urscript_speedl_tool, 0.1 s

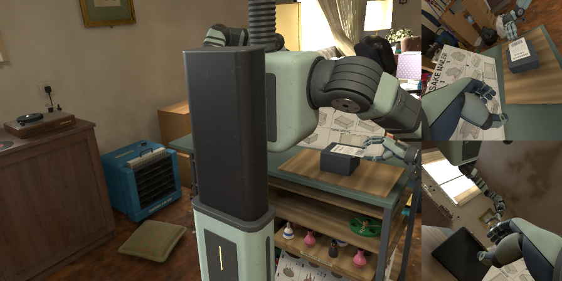R 514 473 1028, -68 48 56, -36 -88 31, 31, tips 13 17 105, 18 61 105, 4 61 105, -10 63 102. L 324 345 1261, -25 97 -6, -97 -24 6, 41, tips 13 -13 104, 18 -66 105, 4 -66 105, -10 -67 102. Base. Camera 1283, -3 35 94, 100 9 0

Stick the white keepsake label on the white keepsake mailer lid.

speedl(in_tool([-0.001, 0.006, 0.026, 0.00, 0.00, 0.00]), a=5) # right
rq_move(155) # right
set_thumb([0.000, 0.000, 0.000]) # right
set_index([0.000, 0.000, 0.000]) # right
set_middle([0.000, 0.000, 0.000]) # right
set_ring([0.000, 0.000, 0.000]) # right
speedl(in_tool([0.000, 0.000, 0.000, 0.00, 0.00, 0.00]), a=5) # left
rq_move(126) # left
set_thumb([0.000, 0.000, 0.000]) # left
set_index([0.000, 0.000, 0.000]) # left
set_middle([0.000, 0.000, 0.000]) # left
set_ring([0.000, 0.000, 0.000]) # left
set_base([0.000, 0.000, 0.00])
